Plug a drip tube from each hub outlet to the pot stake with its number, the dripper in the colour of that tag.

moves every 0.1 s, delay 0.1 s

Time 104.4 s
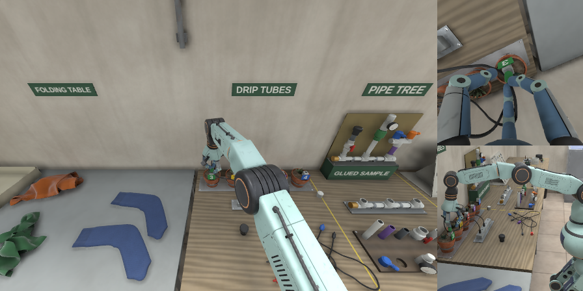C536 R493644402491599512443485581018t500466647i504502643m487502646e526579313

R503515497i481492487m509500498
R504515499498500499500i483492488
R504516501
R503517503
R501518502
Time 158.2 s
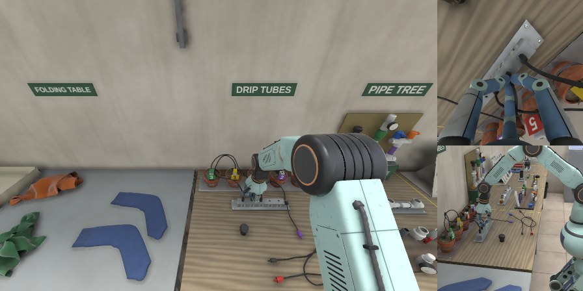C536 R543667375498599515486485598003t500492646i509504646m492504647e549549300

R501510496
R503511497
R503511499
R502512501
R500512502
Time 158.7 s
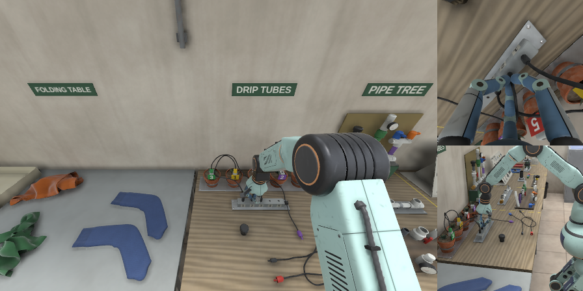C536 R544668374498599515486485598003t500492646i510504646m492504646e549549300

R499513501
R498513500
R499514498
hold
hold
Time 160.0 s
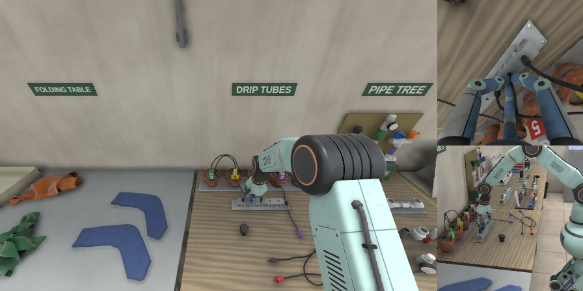C536 R544669374498599514486486598010t500486646i512506645m489506645e549550300

R500500500t500497500m495504501
R500497500i503502501m496503501
R500494500t500501500
R500490499i500499500
R501484492497497499500i499499499
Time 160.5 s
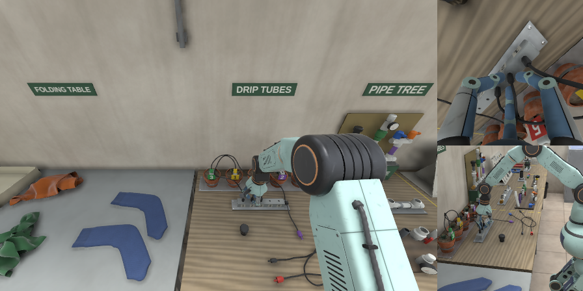C536 R544668373498599514486486598023t500482646i517510647m483510647e549548299

R503480484493494497500m500501500
R509482474488493496500i499499500m501500500
R518487468484494495500m502499499
R527490467483495494500
R534491469482496494500m502499500
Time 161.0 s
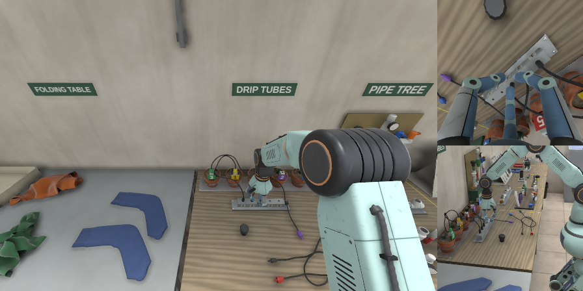C536 R550659361504600495476506597021t500482646i516509647m483510647e551543295

R538492472481498494500m501499500
R539496476481499494500
R541503483481500495500
R543510489481501496500
R543519498481501496500
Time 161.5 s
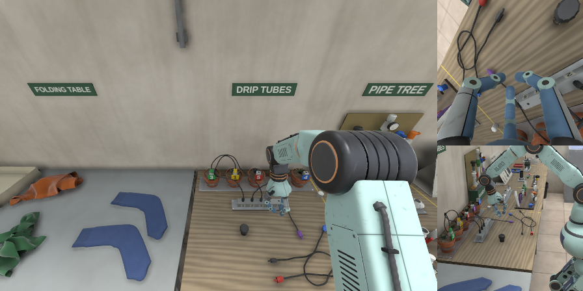C536 R568657348513593466475536590020t500482646i516509647m484509647e556548299

R539526505483500496500
R529524507487500497500
R520517505491500498500
R511509502
R505504501499500499500
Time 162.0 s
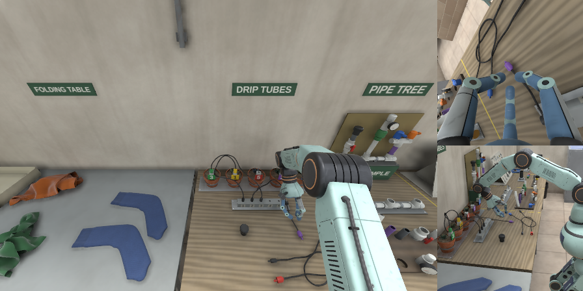C536 R587667348517579441478561576020t500482646i516509647m484509647e565571313

hold
hold
hold
R501505495500501500500
R503510490500502500500
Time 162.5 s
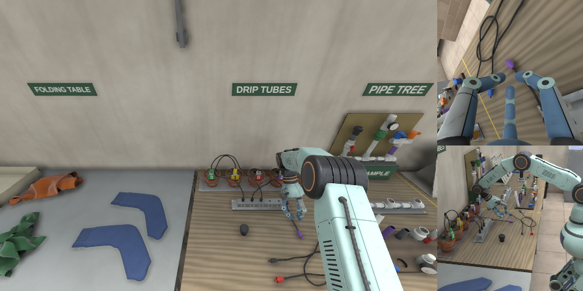C536 R588668348517579441479561576020t500482646i516509647m484509647e565572313

R505516486500504500500
R505519485500505500500
R503519488
R501516493500501500500
R500511497
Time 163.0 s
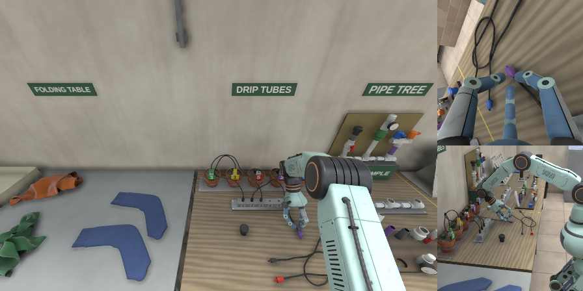C536 R589677342514579440483562577020t500482646i516509647m484509647e568573313

R500507499
R501504500
hold
R500500500
hold
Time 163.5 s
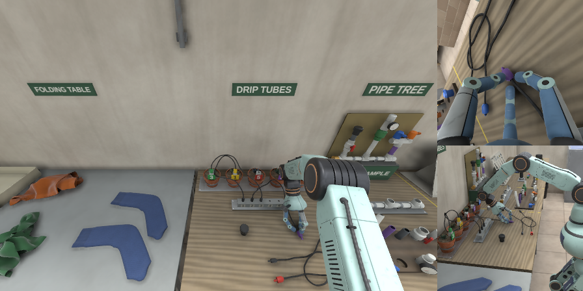C536 R590680341514579440483562577020t500482646i516509647m484509647e568574314

hold
hold
Rt500486500i489494497m510494497
hold
Rt500487500i489494497m510494497
Ri493496498m507496498
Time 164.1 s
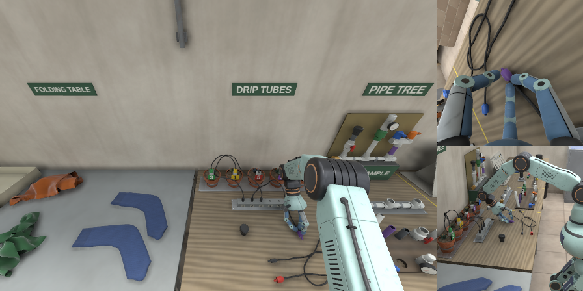C536 R590680341514579440483562577018t500469647i509504645m491504645e568574314

hold
hold
Ri494499497
hold
hold
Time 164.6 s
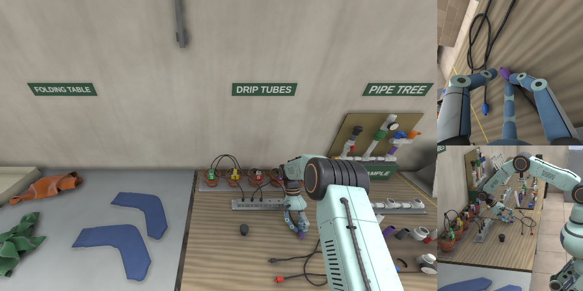C536 R590680341514579440483562577018t500466647i508502646m492503645e568574314

R499489501
R499477503501501500500
R499470503508502500500
R499469503514502499500
R499469504517502498500
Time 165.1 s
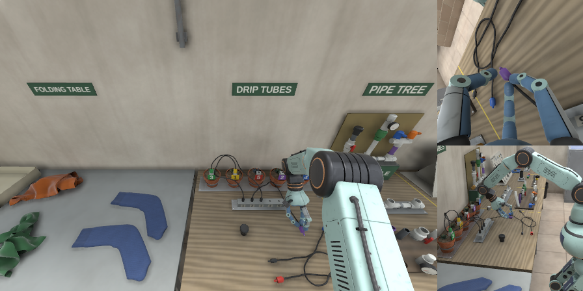C536 R589668343513585449485553584018t500466647i508502646m492503645e567562308

R498471506518503498500
R498473509518503499500
R499475512518503499500
R499477514518503499500
R498478517519503499500
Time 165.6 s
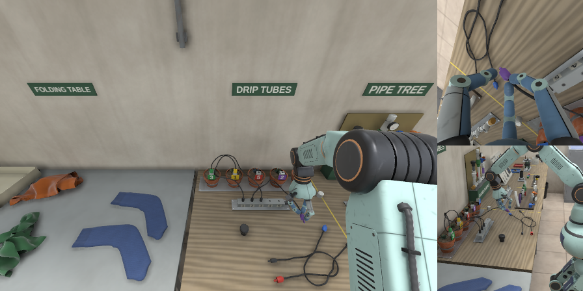C536 R588654349514597479491522597018t500466647i508502646m492502645e565543293

R498480518519503499500
R498481519518503500500
R498482521518503500500
R498483522518503500500
R498483523518503500500
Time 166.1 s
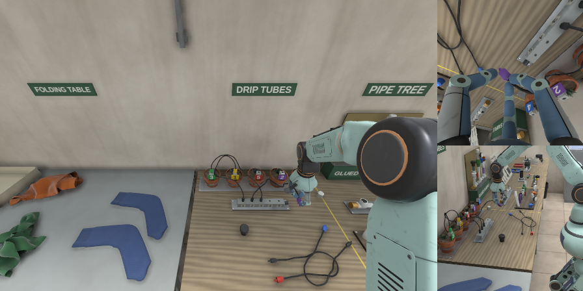C536 R587644361514598513497487599018t500466647i508502646m492502645e563534283

R499484524518503500500
R498485526519504501500
R498486527519504502500
R498488529519503502500
R498492531518503502500
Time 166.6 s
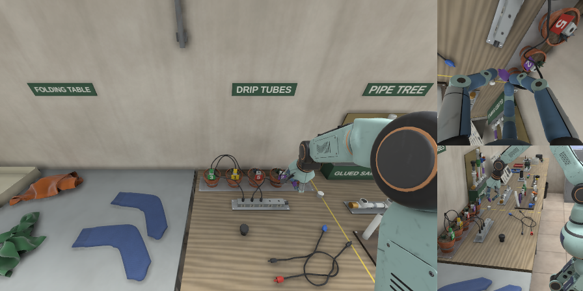C536 R587636376515589544504455589018t500466647i508502646m492502645e562531279

R497498533518503502500
R497503534517503502500
R497508533516503503500
R497511530515503503500
R498510523510502502500
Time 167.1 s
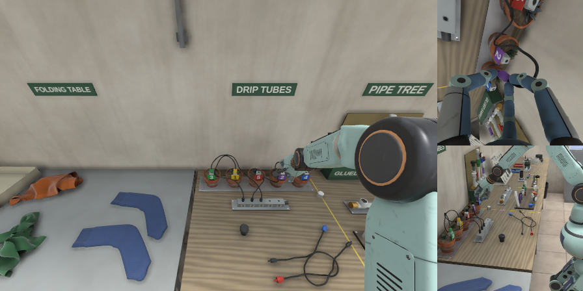C536 R585637393514574566511433573018t500466647i508502645m492502645e563535284

R498507516505501501500
R499503509
R499502504501500500500
hold
hold
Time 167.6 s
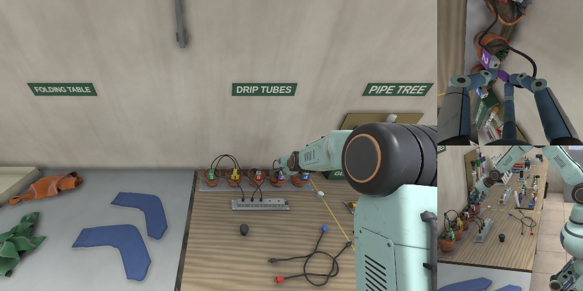C536 R585639400514569571513428568018t500466647i508502645m492502645e563539290

hold
R497505502
R495509504
R496507503
hold
hold
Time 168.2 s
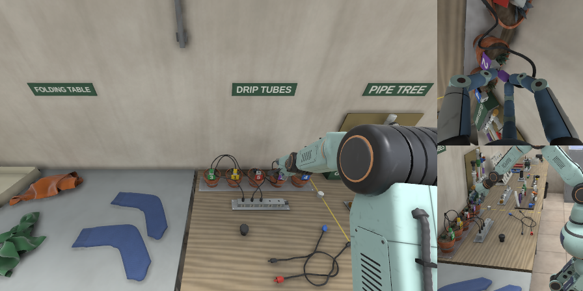C536 R583642401514569571513428568018t500466647i508502645m492502645e563541292

R500500500
hold
hold
hold
R500501500
R501503500
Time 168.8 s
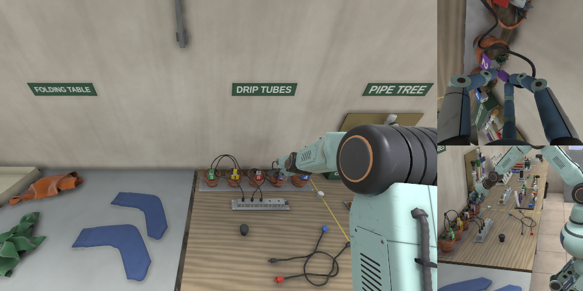C536 R583642401514569571513428568018t500466647i508502645m492502645e563541292

R501504500
R500503500
R500503500
R501503500
R503503500m507499497
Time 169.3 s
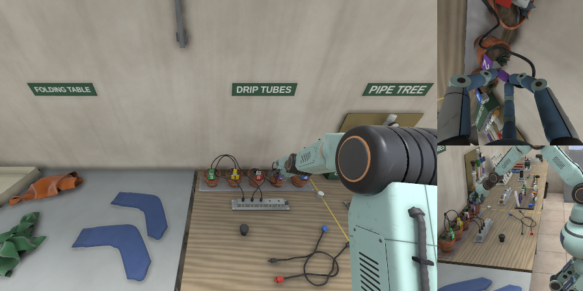C536 R584643401514569571513428568018t500466647i508502646m492502645e563542293

R503503500m511498495
R503503501m508498497
R503503501m511497494
Rm515496491
Rm517495489
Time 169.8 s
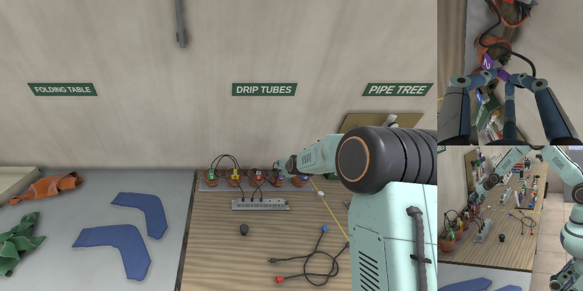C536 R585644401514569571513427567017t500466647i509503646m494503645e564542293

R501502500
Rm516495489
Rm516495489
R501502500499500500500m519494487
R503502501492501502500m520493485
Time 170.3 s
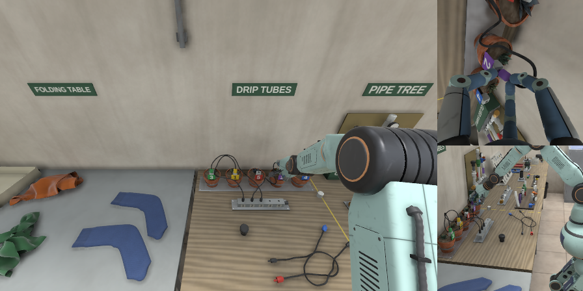C536 R585644401514569571513428568017t500466647i510502645m496503644e564543293

R505501502485502503500m521492484
R504501503482502504500m520491484
R503502502481502504500m519491484
R501502502480502504500i487499495m518491484
R501502502481503504500i479498492
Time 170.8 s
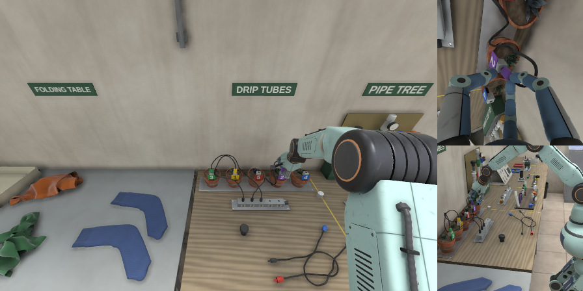C536 R587644402511588547520452586015t500466647i511502645m498501643e565547298

R501503502481504505500m517491485
R501502502482505505500i479500491m509496494
R500503502483507505500i480500491m504499498
R500503502485508504500m503500499
R500505501490506503500m502500499
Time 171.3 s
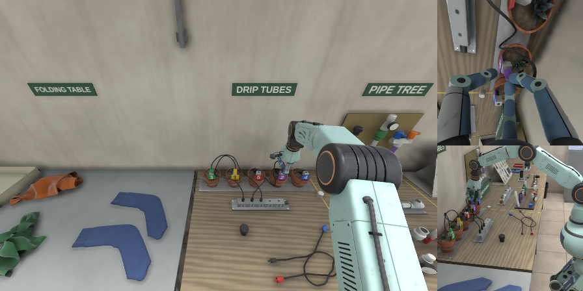C536 R587644402506598517532482593015t500466647i508502646m495502643e567562308

R500506499
Rm503499499
hold
hold
Rt500505500i501501501m495504503
R501506500
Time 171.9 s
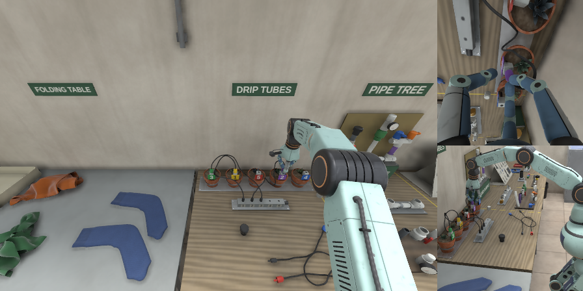C536 R587644402505599514534485593016t500466647i506503646m494503643e567565309

Rt500505500
Rt500505500
Rt500505500
Rt500505500
R501505500t500505500m498502501
